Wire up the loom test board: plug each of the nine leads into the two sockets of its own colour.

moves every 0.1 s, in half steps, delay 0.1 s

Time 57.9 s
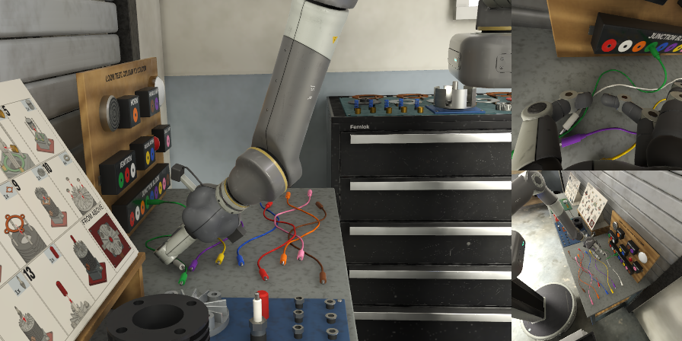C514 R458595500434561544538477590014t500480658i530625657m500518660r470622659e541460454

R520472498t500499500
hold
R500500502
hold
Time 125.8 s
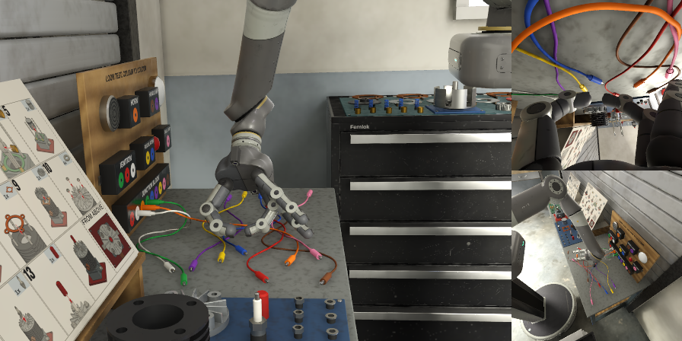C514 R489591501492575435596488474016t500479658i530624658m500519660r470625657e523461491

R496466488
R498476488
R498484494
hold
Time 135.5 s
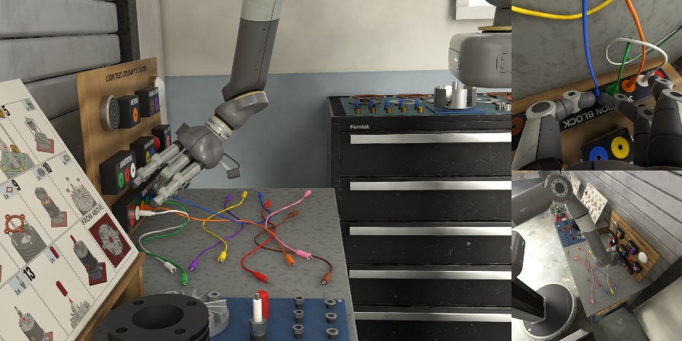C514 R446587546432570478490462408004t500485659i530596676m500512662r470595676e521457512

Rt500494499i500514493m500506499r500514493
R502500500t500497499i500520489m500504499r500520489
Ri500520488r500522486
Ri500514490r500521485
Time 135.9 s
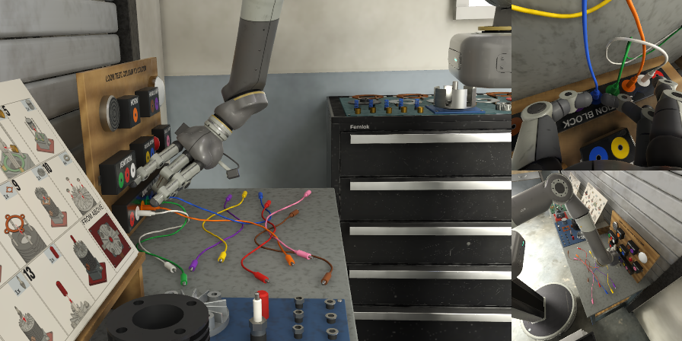C514 R446587546433571478490462408015t500480658i530610668m500518661r470603673e521457511

R502498496498498504500i500510491r500522484e498508498
R502502492494488514500i500508493m500500499r500523483e496520526
R504508490490478522500t500505500m500495499r500522483
R502508490488478526500m500499500r500518486
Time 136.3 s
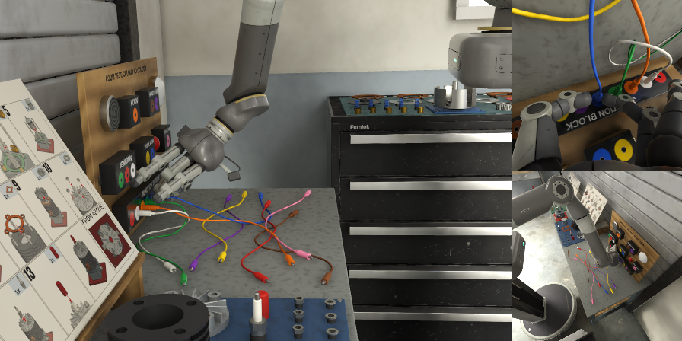C514 R446589547430567475495460408016t500480658i530623658m500518660r470608670e520462516

R498504494488482524500t500505500r500512490
R500506500492490512500t500499500m500499500
R498504500496496504500t500504497i500498502m500489495r500500499
Rt500513491i500494505m500475485r500497502
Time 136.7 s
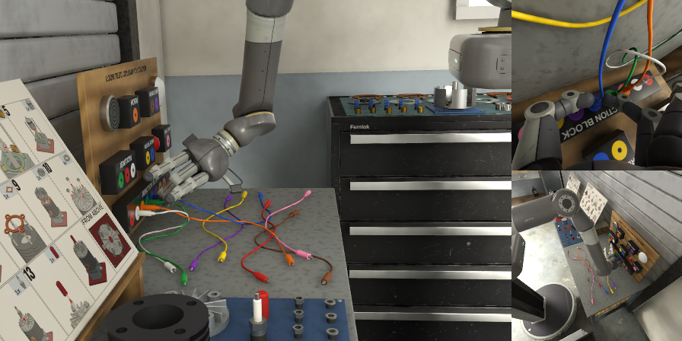C514 R446590545426556463510455411010t500483658i530624657m500516660r470623659e520467524

Rt500521485i500493506m500467474r500494505
Rt500521486i500492506m500469476r500493505
Rt500521486i500492506m500469477r500494504
Rt500520488i500492506m500469478r500496503
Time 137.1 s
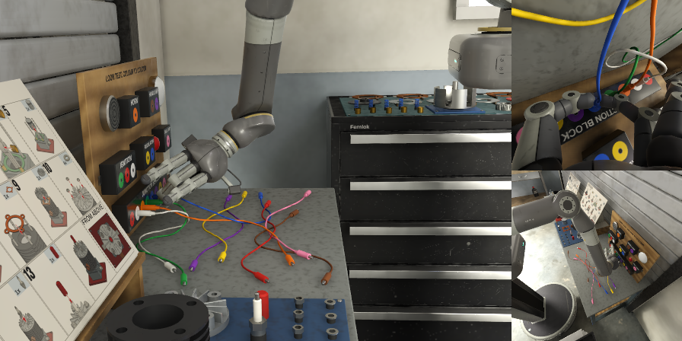C514 R446590545426556462510454412000t500487655i530616664m500510657r470612668e519467524

R500494504t500518490i500492505m500473480r500499501
R498494504i500493504r500504498
Rt500512494i500500499m500481487r500505496
Rt500499499i500511492m500498497r500510493
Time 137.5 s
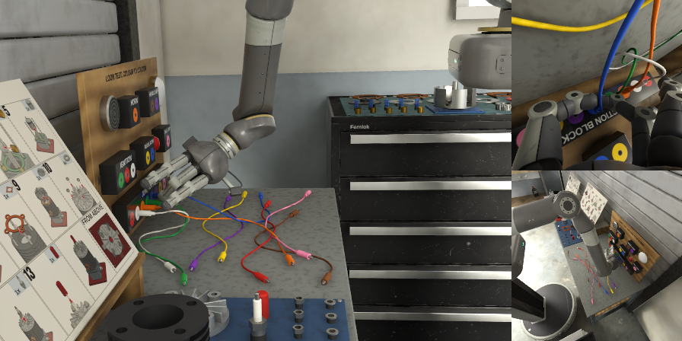C514 R446591544426556462510454412000t500491655i530607670m500506657r470609670e520467525

Rt500491503i500517488m500510503
Rt500490503i500514490m500511503r500516487
Rt500490503m500513503
Rm500509502r500509492
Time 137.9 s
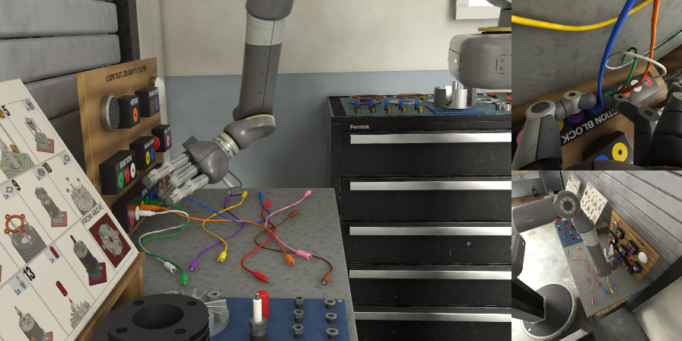C514 R446590545426556463510454412008t500483657i530623658m500515660r470619662e520467525

Rt500498500i500501499m500503500
Rm500499500
R502496500r500503497
R506492504t500505500m500496499r500503497
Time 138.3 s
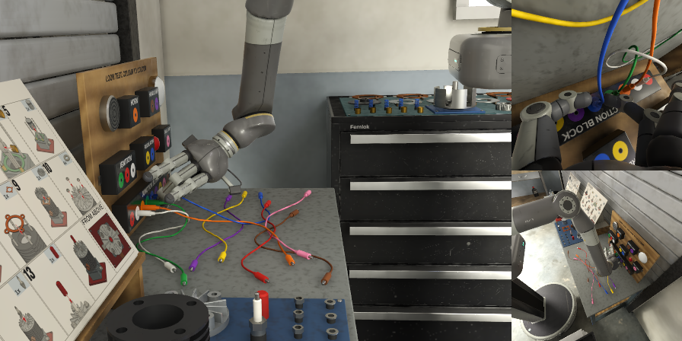C514 R446590545426556463510454412016t500480657i530624657m500519660r470622660e520467525

R504492504m500495500
R500494504m500495500
R498496502t500503500m500500501r500503497
Rt500502498i500499501m500494496
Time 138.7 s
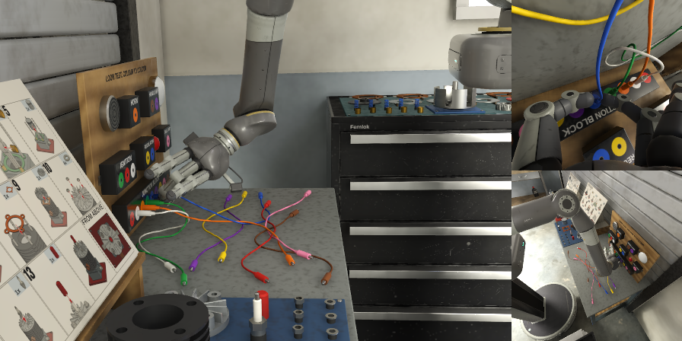C514 R447589545426556463510454412008t500484658i530624657m500515661r470621660e520466525

Rt500511493i500494505m500480487r500499500
Rt500518487i500493506m500468476r500497503
Rt500521485i500492506m500467474r500494505
Rt500522485i500492506m500467476r500494505
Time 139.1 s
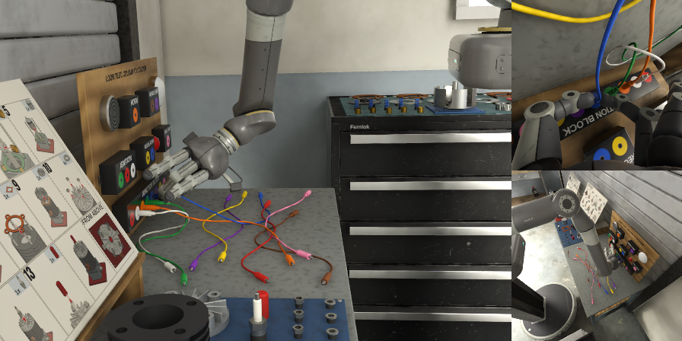C514 R446589546426556463510454412004t500484657i530619662m500512658r470617664e520466525

R500498498500502500500i500492506r500493505
R500498494500516504500t500522485i500492505r500494504
R498498492500528506500i500492505r500496503
R494498492500520504500i500492505r500495503
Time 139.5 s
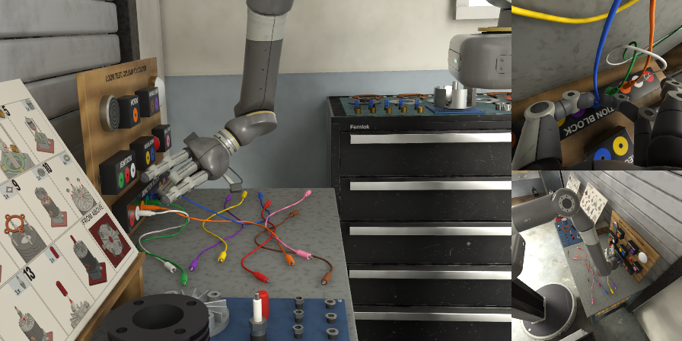C514 R446589545422555469503454411004t500485657i530609668m500512659r470610669e520464522

R490498496i500492505m500468476
R484498498t500523484i500492505r500497502
R478496498i500493504r500494504
R474496498
